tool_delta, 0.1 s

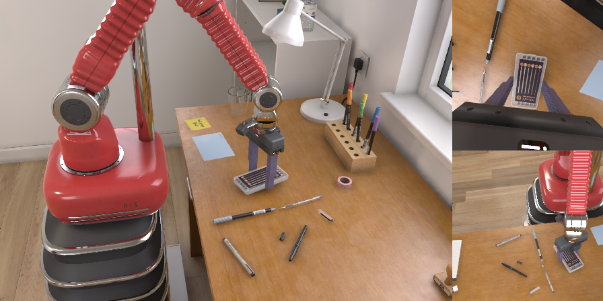R 113 820 1065, 0 100 0, -52 0 86, 75. Camera 1589, 1 56 83, 100 -1 0

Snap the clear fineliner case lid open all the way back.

R501504494500500541490
